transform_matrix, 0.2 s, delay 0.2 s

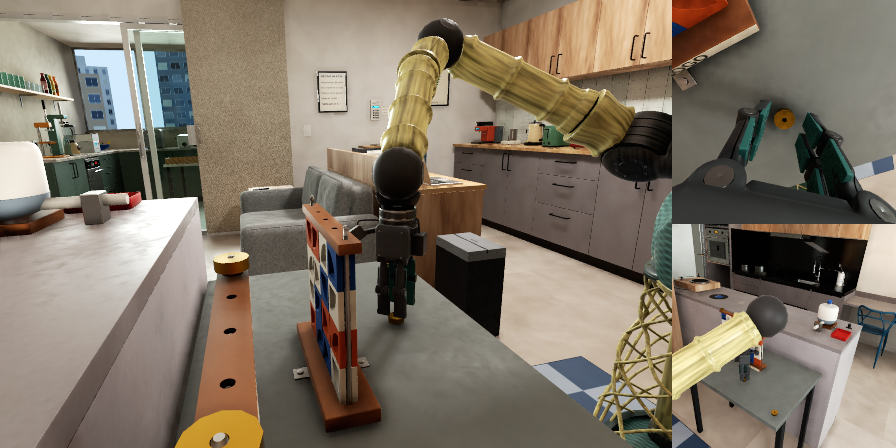R 702 -357 46, 0 0 -100, -87 -49 0, 45. Base. Camera 1145 106 350, -54 -80 -24, -82 57 -3
matrix: 0.490 -0.872 0.002 0.702 -0.872 -0.490 0.001 -0.357 0.000 -0.002 -1.000 0.046; gripper: 0.045
base: 0.000 0.000 0.000

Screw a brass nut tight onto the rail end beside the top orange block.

matrix: 0.489 -0.872 0.003 0.703 -0.872 -0.489 0.000 -0.356 0.001 -0.002 -1.000 0.042
